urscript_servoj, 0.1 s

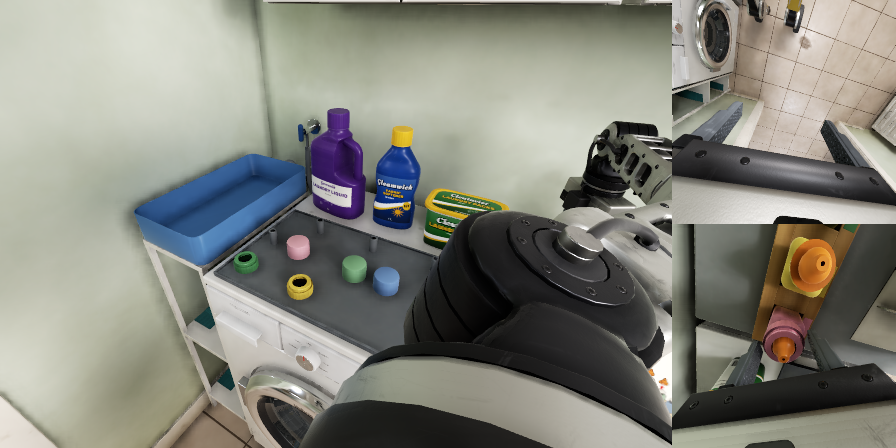R joints 103 131 -94 49 -100 89 69, -107 -747 118, 1 0 -100, -48 88 0, 64. L joints 152 29 -120 90 -39 97 -130, 379 140 451, 0 0 -100, 0 100 0, 110. Torso joints 473. Base. Head -63 34. Camera 80 -79 515, 37 -74 -56, -89 -45 0
servoj([1.7936, 2.2928, -1.6358, 0.8478, -1.7419, 1.5493, 1.2066]) # right
rq_move(107) # right
servoj([2.6458, 0.5012, -2.0953, 1.5776, -0.6803, 1.6918, -2.2656]) # left
rq_move(0) # left
set_torso([0.473])
set_base([0.000, 0.000, 0.0000])
set_head([-1.1010, 0.6003])

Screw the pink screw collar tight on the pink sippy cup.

servoj([1.7644, 2.2938, -1.6576, 0.8578, -1.7065, 1.5289, 0.7637]) # right
